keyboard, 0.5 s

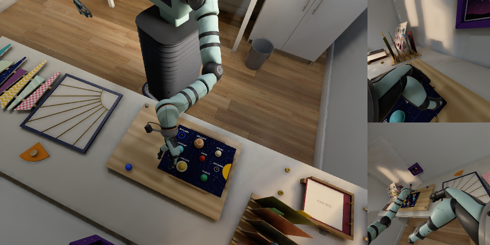R -323 478 742, 93 24 -27, -34 28 -90, 81, tips 13 -10 103, 18 89 104, 3 90 105. L -24 720 171, -39 81 -44, -75 0 66, 29, tips 13 -11 104, 13 -67 105, 6 -38 58. Base. Camera 807, 6 90 43, 100 -7 0

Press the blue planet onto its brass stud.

L> a97 f6 w3 e8 x1 thumb -1 -1 0 middle 0 1 2
